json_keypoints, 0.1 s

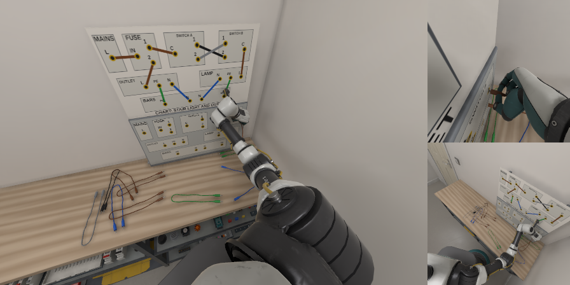R 469 -651 266, 41 -25 -88, -51 -86 0, 0, tips 16 36 106, 19 56 108, 7 45 62, -10 43 55, -22 42 51. Base. Head -43 43. Camera 50 -62 750, 53 -50 -68, -68 -73 0
{"arm": {"points": [419.5, -621.1, 371.5, 474.1, -642.7, 266.4, 463.9, -659.8, 266.5], "thumb": [16.2, 36.2, 106.0], "index": [18.7, 55.9, 108.3], "middle": [6.7, 45.4, 62.3], "ring": [-9.9, 42.9, 55.4], "little": [-22.4, 42.4, 50.8]}, "base": [0.0, 0.0, 0.000], "head": [-0.753, 0.748]}

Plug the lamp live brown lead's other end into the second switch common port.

{"arm": {"points": [424.7, -622.4, 372.4, 479.6, -644.0, 267.4, 469.4, -661.2, 267.5], "thumb": [22.5, 59.9, 90.0], "index": [23.7, 33.9, 90.8], "middle": [6.7, 44.6, 62.8], "ring": [-10.2, 43.3, 55.7], "little": [-22.0, 42.4, 51.0]}, "base": [0.1, 0.1, 0.000], "head": [-0.755, 0.748]}
